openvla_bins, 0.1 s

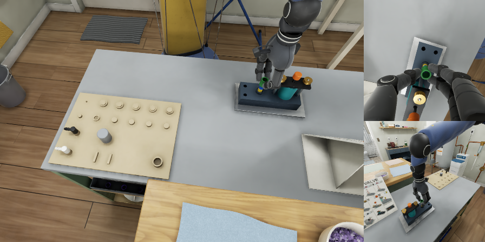R 290 -141 737, 2 47 88, -8 -88 47, 13, tips 0 -18 176, 15 18 178, -15 18 178. Base. Camera 704, -2 -48 -88

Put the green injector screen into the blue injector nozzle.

128 129 131 129 128 128 0 128 128 128 128 128 128 128 128 128 128 128 128
